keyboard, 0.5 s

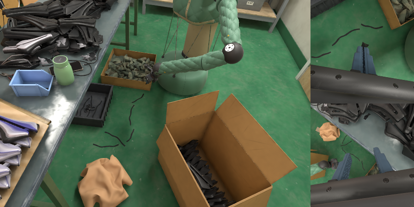R -141 468 1516, -44 80 -41, -68 0 73, 50. L 48 1109 1245, -30 89 33, 73 0 68, 2. Camera 1506, 7 73 68, 100 -9 0

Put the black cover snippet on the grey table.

L> a43 r104 w38 k1 q11 j1 x2
